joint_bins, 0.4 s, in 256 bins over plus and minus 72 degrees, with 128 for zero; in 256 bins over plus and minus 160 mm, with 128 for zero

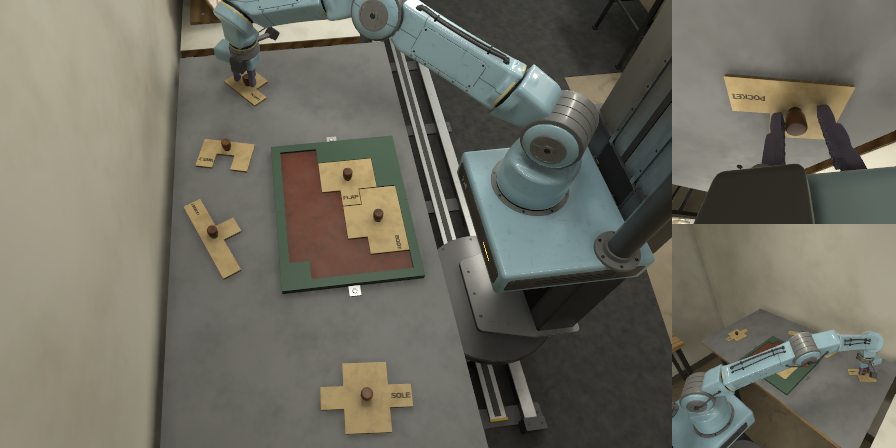R joints 40 68 21 46 -45 82 -103, 653 -376 23, 0 0 -100, 83 -56 0, 34. Torso joints 519. Base. Camera 561 608 921, -6 -52 -85, -99 12 0

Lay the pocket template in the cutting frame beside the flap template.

128 128 128 129 128 127 128 34 128 128 128 128
